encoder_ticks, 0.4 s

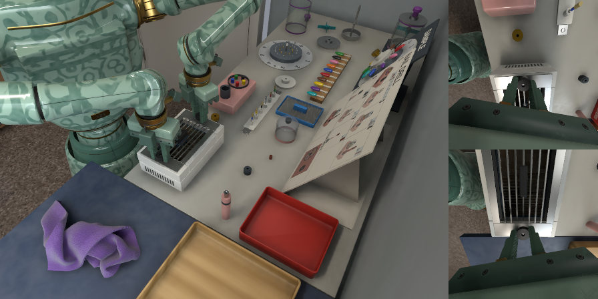R joints 114 0 -99 82 -110 98 -78, 495 68 93, 0 0 -100, 78 63 0, 23. L joints -50 125 63 130 -110 91 143, 420 225 93, 0 -1 -100, 99 16 0, 23. Torso joints 197. Base. Camera 1036 -89 725, -56 36 -75, 54 84 1
3344,2043,918,2983,795,3168,1160,23,1477,3468,2767,3530,798,3080,3677,23,197,0,0,2048

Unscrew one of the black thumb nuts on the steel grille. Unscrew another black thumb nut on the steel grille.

3354,2042,908,2982,814,3157,1018,37,1476,3470,2772,3525,802,3089,3815,35,196,0,0,2048
